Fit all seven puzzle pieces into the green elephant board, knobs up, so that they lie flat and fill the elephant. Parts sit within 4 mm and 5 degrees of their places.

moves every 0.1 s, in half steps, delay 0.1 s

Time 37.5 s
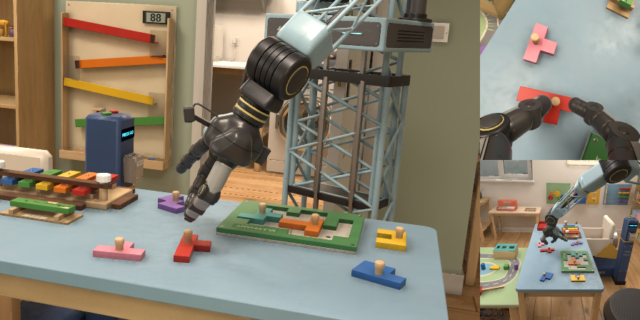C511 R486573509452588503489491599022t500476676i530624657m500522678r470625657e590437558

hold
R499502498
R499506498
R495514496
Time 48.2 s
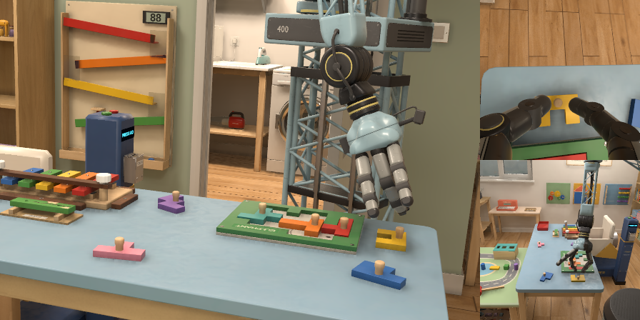C511 R582573531540588476465491407023t500476676i530625657m500522678r470624657e536400569

R500506500
R501516497
R501524497
R501532497
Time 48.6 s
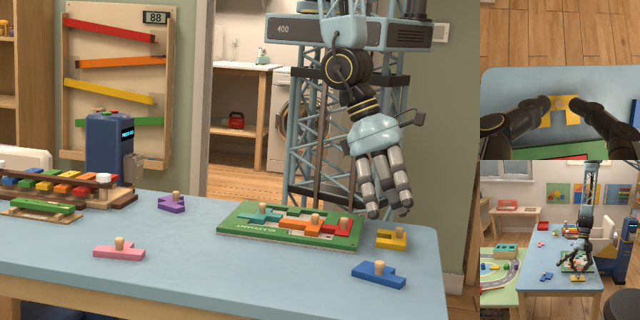C511 R582575530540588476465491407023t500476676i530625657m500522678r470624657e537401568

R499534498
R500534500
R500530500
R501520502
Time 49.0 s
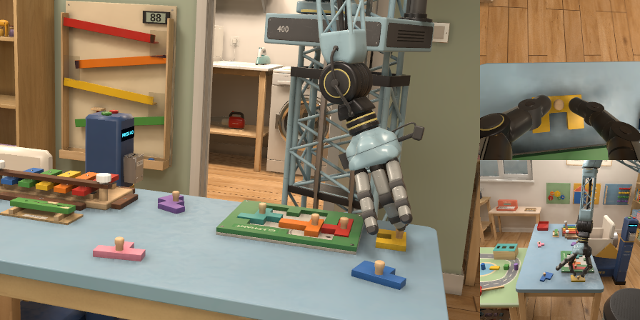C511 R582582530541588476465491407023t500476676i530625657m500522678r470624657e538407565

R500510500
hold
hold
Rt500504500m500497500
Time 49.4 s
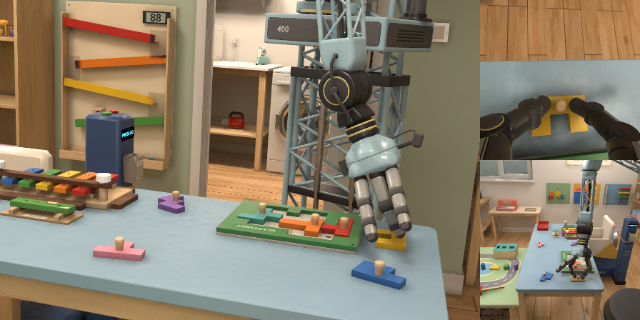C511 R582584530541588476465491407023t500476676i530625657m500522678r470624657e539410564

Rt500505500m500496500
Rt500505500m500496500
Rt500505500m500496500
Rt500505500m500496500
Rt500505500m500501500
